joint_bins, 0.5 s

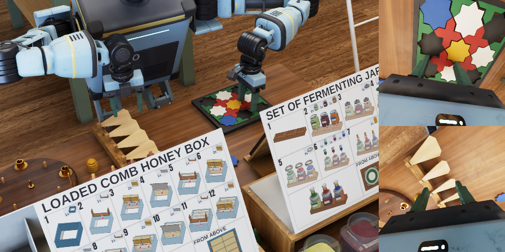R joints 142 37 -98 132 -73 83 100, 354 -124 130, 0 -1 -100, 14 99 -1, 64. L joints 119 71 -95 138 86 -81 -16, 359 271 33, 2 -9 -100, -99 -13 0, 59. Torso joints 358. Base. Camera 1719 -412 1132, -74 26 -62, 37 93 -6

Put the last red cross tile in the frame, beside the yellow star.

128 128 128 128 128 128 128 149 128 128 128 128 128 128 128 172 128 128 128 128
